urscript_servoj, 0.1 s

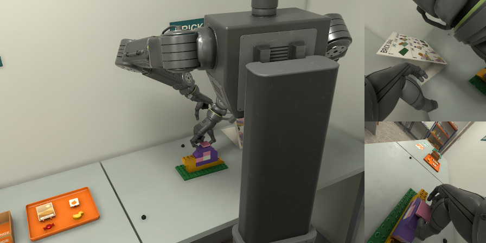R joints 41 20 -83 91 63 -47 -34, 352 69 99, 0 0 -100, -12 99 0, 29, tips 12 11 91, 13 68 91, 5 36 62, -8 34 55, -18 33 50. L joints 76 24 -116 79 111 -25 -44, 502 16 152, 1 0 -100, -16 99 0, 54, tips 12 -5 104, 20 -73 106, 5 -72 105, -9 -34 55, -18 -33 50. Torso joints 912. Base. Camera -761 405 817, 86 -20 -46, -24 -97 -3
servoj([0.7126, 0.3514, -1.4567, 1.5854, 1.1064, -0.8272, -0.5967]) # right
rq_move(163) # right
set_thumb([0.012, 0.011, 0.091]) # right
set_index([0.013, 0.068, 0.091]) # right
set_middle([0.005, 0.036, 0.062]) # right
set_ring([-0.008, 0.034, 0.055]) # right
set_little([-0.018, 0.033, 0.050]) # right
servoj([1.3305, 0.4175, -2.0162, 1.3820, 1.9354, -0.4354, -0.7606]) # left
rq_move(83) # left
set_thumb([0.012, -0.005, 0.104]) # left
set_index([0.020, -0.073, 0.106]) # left
set_middle([0.005, -0.072, 0.105]) # left
set_ring([-0.009, -0.034, 0.055]) # left
set_little([-0.018, -0.033, 0.050]) # left
set_torso([0.912])
set_base([0.000, 0.000, 0.0000])

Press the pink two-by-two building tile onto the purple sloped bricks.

servoj([0.7144, 0.3569, -1.4555, 1.5937, 1.1065, -0.8298, -0.5944]) # right
rq_move(164) # right
set_index([0.013, 0.067, 0.091]) # right
set_little([-0.018, 0.033, 0.049]) # right
rq_move(82) # left
set_thumb([0.012, -0.006, 0.105]) # left
set_middle([0.005, -0.073, 0.105]) # left
set_little([-0.018, -0.033, 0.049]) # left
set_base([0.000, 0.000, 0.0002])
